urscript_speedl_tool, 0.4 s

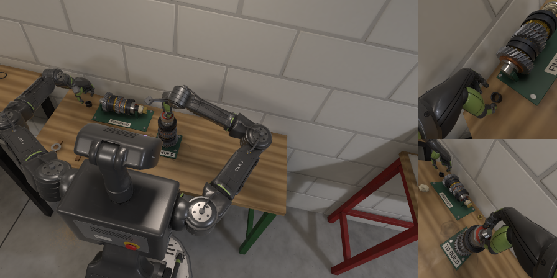R -66 895 785, -5 100 -1, -24 -1 97, 21, tips 15 30 123, 23 65 124, 6 66 123, -10 41 60, -21 40 54. L -471 1061 988, 1 100 0, -56 1 -83, 28, tips 15 -17 124, 15 -76 125, 6 -44 74, -10 -41 66, -22 -39 60. Base. Camera 1895, 9 80 59, 99 -12 0

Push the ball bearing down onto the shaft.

speedl(in_tool([-0.004, 0.001, 0.055, 0.00, 0.00, 0.00]), a=5) # right
rq_move(181) # right
set_thumb([-0.001, -0.003, 0.002]) # right
set_index([-0.001, 0.003, 0.000]) # right
set_middle([0.000, 0.002, 0.002]) # right
set_ring([0.001, -0.002, 0.007]) # right
set_little([-0.002, -0.003, 0.010]) # right
speedl(in_tool([0.000, 0.000, 0.000, 0.00, 0.00, 0.00]), a=5) # left
rq_move(182) # left
set_thumb([0.000, 0.000, 0.000]) # left
set_index([0.000, 0.000, 0.000]) # left
set_middle([0.000, 0.000, 0.000]) # left
set_ring([0.000, 0.000, 0.000]) # left
set_little([0.000, 0.000, 0.000]) # left
set_base([0.000, 0.000, 0.000])
